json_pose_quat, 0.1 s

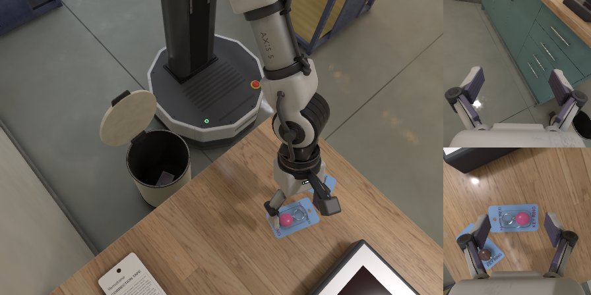R 716 -421 965, 43 -16 -89, -35 -94 0, 82. L 580 316 961, 78 -53 -32, -46 -84 28, 96. Camera 710 -659 1593, -27 32 -91, 67 74 6
{"right": {"position": [0.716, -0.421, 0.965], "rotation": [0.043, 0.956, -0.171, 0.233], "gripper": 0.082}, "left": {"position": [0.580, 0.316, 0.961], "rotation": [0.252, 0.803, -0.122, 0.526], "gripper": 0.096}}

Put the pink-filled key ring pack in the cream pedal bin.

{"right": {"position": [0.714, -0.421, 0.964]}}
